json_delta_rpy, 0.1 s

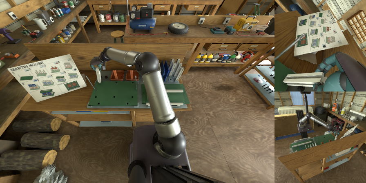R 606 493 181, 23 20 -95, 1 98 20, 20, tips 14 29 124, 23 64 125, 6 64 125, -10 43 56, -21 39 55. Base. Head 0 56. Camera 14 156 723, 56 0 -83, 0 -100 0

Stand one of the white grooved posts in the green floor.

{"arm": {"position": {"x": 2.4, "y": -1.9, "z": -0.5}, "grip": 0.05}}
